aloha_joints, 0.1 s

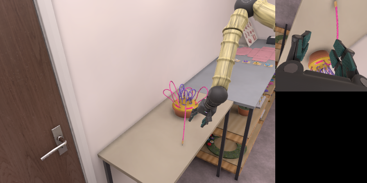R joints 113 17 41 124 59 61 11, 637 -56 132, 44 -15 -88, 88 28 39, 60. Torso joints 741. Base. Camera 281 865 847, 56 -68 -48, -79 -61 -8
[1.977, 0.305, 0.721, 2.164, 1.030, 1.063, 0.190, 0.54, 0.741, 0.000, 0.000, 0.000]

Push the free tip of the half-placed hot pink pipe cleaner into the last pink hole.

[1.976, 0.188, 0.744, 2.023, 1.392, 1.034, -0.180, 0.54, 0.740, 0.000, 0.000, -0.001]
